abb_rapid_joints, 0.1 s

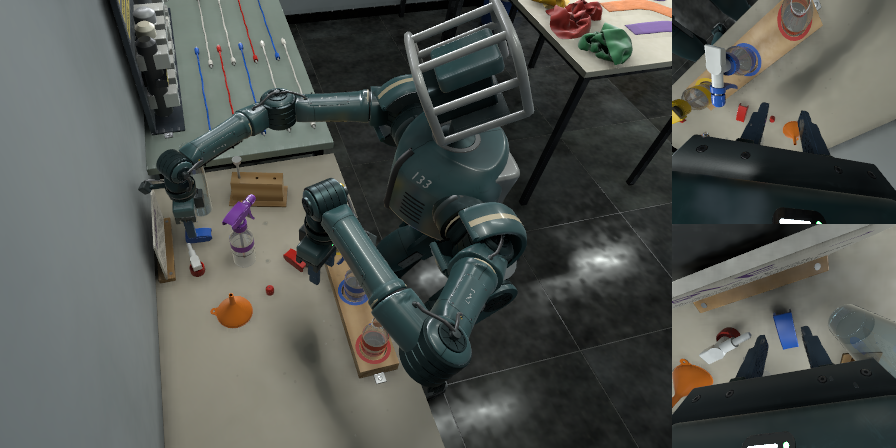R joints 87 18 -87 50 -94 90 -143, 614 -161 63, 0 -1 -100, -7 -100 1, 47. L joints 115 46 -88 118 -65 100 26, 356 162 238, 0 0 -100, 74 68 0, 42. Torso joints 275. Base. Camera 514 711 1087, -20 -60 -78, -96 26 4
T_ROB_R: MoveAbsJ [86.9,17.6,-87.2,50.2,-93.8,90.0,-143.5], vmax, fine, tool0;
T_ROB_R: g_MoveTo 47.2;
T_ROB_L: MoveAbsJ [115.2,46.2,-88.0,117.6,-65.0,99.6,26.4], vmax, fine, tool0;
T_ROB_L: g_MoveTo 41.8;
Set_torso [275.2];
Set_base [0.0,0.0,0.0];

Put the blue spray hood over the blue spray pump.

T_ROB_R: MoveAbsJ [86.7,17.7,-87.2,50.4,-93.9,89.8,-143.4], vmax, fine, tool0;
Set_base [-0.2,-0.1,0.0];
